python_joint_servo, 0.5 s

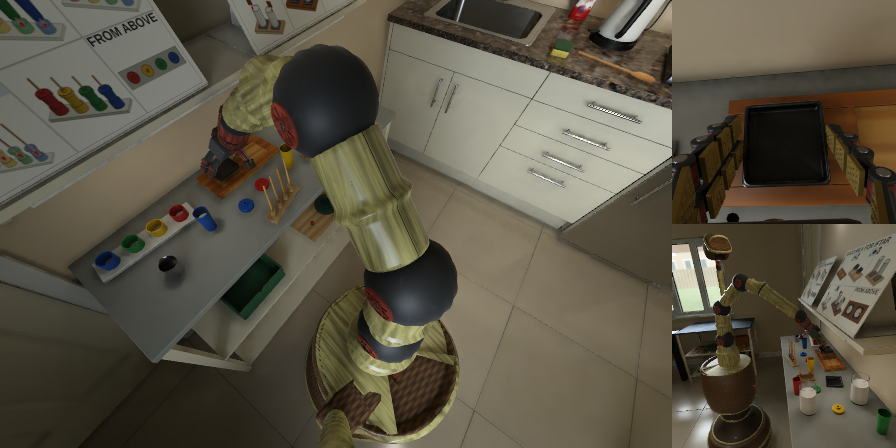R joints 2 6 32 90 36 23 -45, 728 37 67, 54 21 -82, 24 -97 -9, 81. Torso joints 30. Base. Camera 30 147 687, 40 -34 -85, -65 -76 0
arm.servo_j([0.041, 0.097, 0.559, 1.572, 0.633, 0.403, -0.779])
arm.gripper.move(0.081)
torso.move(0.030)
base.move(0.000, 0.000, 0.000)

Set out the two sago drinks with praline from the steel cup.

arm.servo_j([0.055, 0.051, 0.670, 1.536, 0.860, 0.375, -0.982])
arm.gripper.move(0.076)
